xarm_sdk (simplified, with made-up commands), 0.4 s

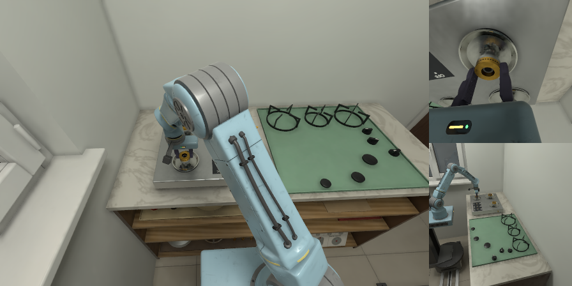R 499 292 968, 0 0 -100, 0 100 0, 40. Base. Camera 19 180 1542, 68 -4 -73, -5 -100 0
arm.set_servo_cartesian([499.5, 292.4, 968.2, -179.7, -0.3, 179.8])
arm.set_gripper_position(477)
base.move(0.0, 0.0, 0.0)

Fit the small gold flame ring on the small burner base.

arm.set_servo_cartesian([499.5, 292.4, 967.2, -179.7, -0.3, 179.8])
arm.set_gripper_position(622)
